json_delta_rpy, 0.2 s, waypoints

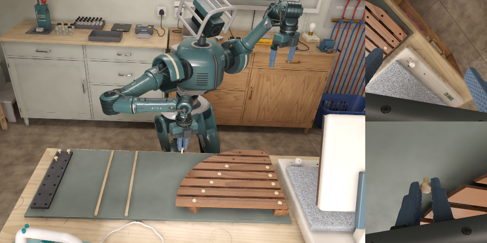R 335 -320 122, -1 0 -100, 22 98 0, 15. L 414 117 451, 1 0 -100, 0 100 0, 110. Base. Camera 1175 -984 952, -66 52 -55, 59 81 5

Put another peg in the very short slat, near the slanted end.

{"right": {"position": {"x": 29.6, "y": 44.9, "z": -1.0}, "rotation": {"roll": 0.0, "pitch": -0.5, "yaw": 10.0}, "grip": 0.00}, "left": {"position": {"x": 0.0, "y": 0.1, "z": -0.1}}, "base": {"forward": 0.2, "left": 0.1, "turn_left": 0.0}}
